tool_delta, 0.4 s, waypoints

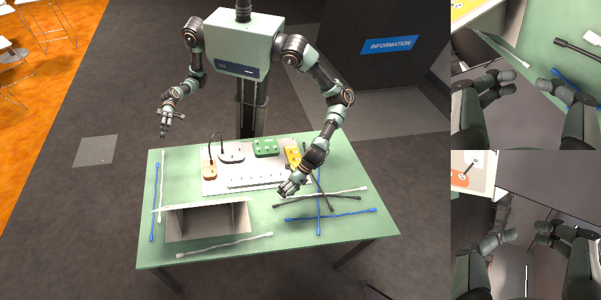R -296 767 708, 2 1 -100, 40 -92 0, 23, tips 0 -20 129, 12 19 131, -12 20 131. L 232 1022 531, -47 79 -40, 71 61 35, 26, tips 0 22 129, 12 -21 131, -12 -21 131. Base. Camera 1188, -3 78 62, 100 4 0

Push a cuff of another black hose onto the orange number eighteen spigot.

R500500500t500500500i500500500m500500500 L434647489458498517499t500500500i500500500m500500500 B500500500
